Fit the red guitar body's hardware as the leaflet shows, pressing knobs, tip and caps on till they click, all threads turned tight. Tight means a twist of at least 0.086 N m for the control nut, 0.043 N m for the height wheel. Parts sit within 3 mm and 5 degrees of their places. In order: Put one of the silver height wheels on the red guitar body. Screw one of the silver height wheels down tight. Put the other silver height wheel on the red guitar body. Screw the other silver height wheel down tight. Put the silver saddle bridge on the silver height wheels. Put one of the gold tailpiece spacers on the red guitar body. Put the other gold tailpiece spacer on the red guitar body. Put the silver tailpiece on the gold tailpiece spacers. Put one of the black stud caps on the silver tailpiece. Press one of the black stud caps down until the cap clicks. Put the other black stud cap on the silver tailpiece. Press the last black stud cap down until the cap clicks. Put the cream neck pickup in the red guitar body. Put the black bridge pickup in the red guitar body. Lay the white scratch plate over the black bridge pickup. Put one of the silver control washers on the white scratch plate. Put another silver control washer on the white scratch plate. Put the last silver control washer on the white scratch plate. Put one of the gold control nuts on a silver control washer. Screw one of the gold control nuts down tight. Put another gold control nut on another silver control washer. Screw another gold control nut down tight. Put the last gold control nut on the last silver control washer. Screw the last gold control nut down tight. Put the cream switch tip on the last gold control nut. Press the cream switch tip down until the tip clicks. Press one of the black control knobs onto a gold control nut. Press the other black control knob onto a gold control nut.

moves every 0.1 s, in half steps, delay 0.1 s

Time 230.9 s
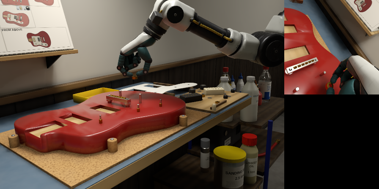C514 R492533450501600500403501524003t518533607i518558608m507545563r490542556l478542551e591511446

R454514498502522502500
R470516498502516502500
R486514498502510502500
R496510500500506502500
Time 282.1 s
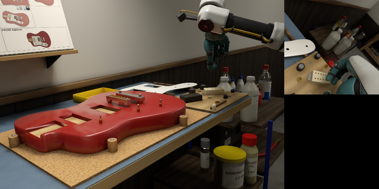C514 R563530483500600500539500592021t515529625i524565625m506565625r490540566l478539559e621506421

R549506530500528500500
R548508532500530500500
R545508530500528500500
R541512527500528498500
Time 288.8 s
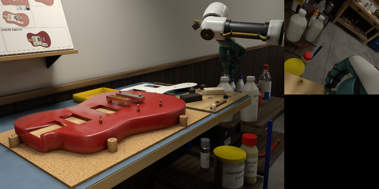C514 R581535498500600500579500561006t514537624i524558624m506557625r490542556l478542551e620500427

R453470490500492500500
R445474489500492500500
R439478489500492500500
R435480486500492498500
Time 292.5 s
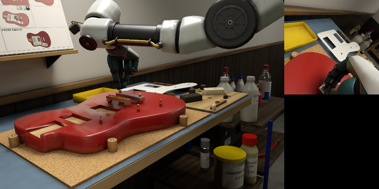C514 R485537448498600503537498593007t514536624i523559625m506557625r490542556l478542551e547495384

R502506498
R502508498
R502508496
R500510496
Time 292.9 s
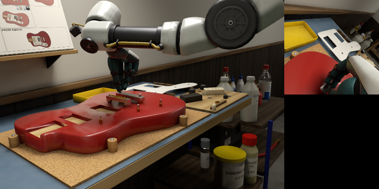C514 R485538448498600503537498593007t514536624i523559625m506557625r490542556l478542551e547495384

R500510496
R502502498
hold
Rt501512496i499494497m501497498
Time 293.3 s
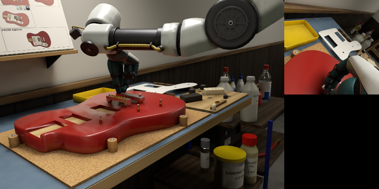C514 R485539448498600503536498593006t514536624i523558625m506557625r490542556l478542551e547495384

hold
Rt501511497i499495498m500497499
Rt501505499i500498500m499498500
Rt500499500i500500501m499500500
Rt500497500i500502500m500502500
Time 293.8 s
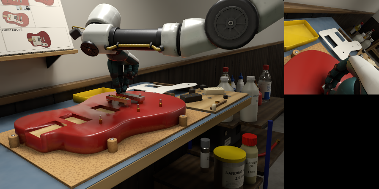C514 R485539448498600503536498593007t514536624i523558625m506557625r490542556l478542551e547495384

Rt500496500i500504500m500504500
Rm500504500
Ri500504500
Ri500504501
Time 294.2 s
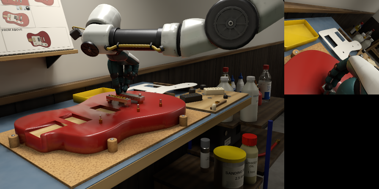C514 R485540448498600503537498593014t514532625i523560625m506560625r490542556l478542551e547496384

Rt500499500i500501500m500501500r500499502l500499501
R500490498i500499500
R500482498498500498500l500500501
R498476498496500498500r500500502l500500501
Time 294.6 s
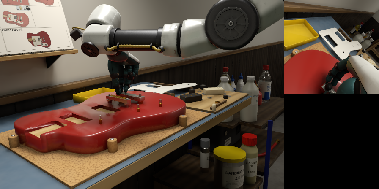C514 R485539448498600502537498593017t514531625i523563625m506562625r490541558l478541552e547495384

R498476498496500498500t501499500i500501500m500501500r500498503l500500502
R500482498r501497504l501497504
Rt501500500l501499503
Rr500500502
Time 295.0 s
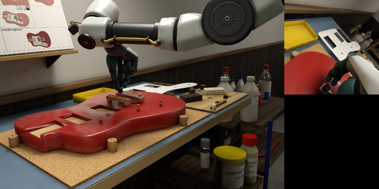C514 R485536448500600500537500593018t515530625i523563625m506563625r490539562l478540555e546493385

R500496496r500500502l500500502
hold
Rt500506500i500496501m501496501r500501503l501499503
hold
Rt500505500i500495500m500495500
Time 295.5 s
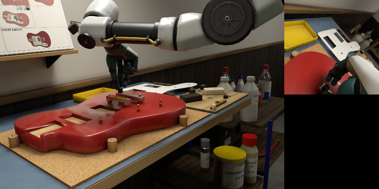C514 R485536448500600500537500593013t515533625i524562626m506561625r490539565l479539559e546493385

Rt500505500i500493500m500494500
Rt500505500i500493500m500494500
Rt500505500i500493500m500495500
Rt500502499i500497499m500498499
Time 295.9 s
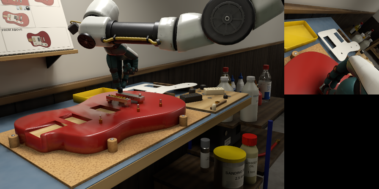C514 R485536448500600500537500593000t515539625i524554626m507554626r490540566l479539559e546493385

R500500498t500506498i499495498m500496498r500501499l500500499
R500504498t501511496i498493497m499494497r500500497l500500498
R502508498t501512496l501500497
R502510496t501505499i500500499m500499501r500500497
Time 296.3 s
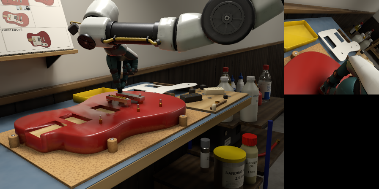C514 R484536448500600500537500593000t514541624i523548625m506550624r490540564l479539558e546493385

R502514496t502509497i500498499m500497500r500500497l500500498
R502516496t502513496i499497498m500497499r500500497l500500498
R501522494498500498500r500500497l500500498
R501524494r500500497l500501498
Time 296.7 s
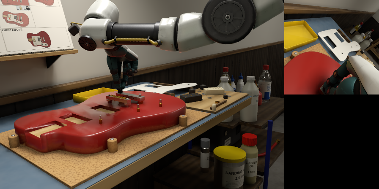C514 R485537449499600501537499593000t514541624i523547625m506548623r491540560l479539555e546492385

R498498500500500500500l500501498
R500498498r499501498l500501498
R500500498500500500500t502511496
Rl500501499
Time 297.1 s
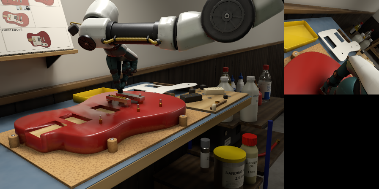C514 R484537449499600501537499593000t514542624i522548625m506549623r490540558l479540552e546493385

Rr500502499
Rl500501499
Ri500499500
R503496494t502509497i500499499m500499500r500500501l500500501
R503488494498500498500t502499499i501507501m500506501r500499504l500500503
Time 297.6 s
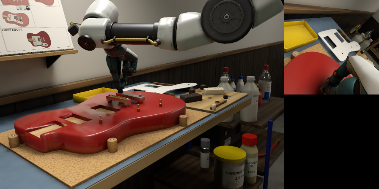C514 R484537449500600501537500593000t514542624i523549625m506550624r490542557l478542551e546493385

R506480499t501490500i502513501m500513501r500497505l501498506
R511474505500502500500t501487500i501515500m500514501r500499507l500499503
R522474515i500509499l500499502
R535476524500502500500i500506499l500500502
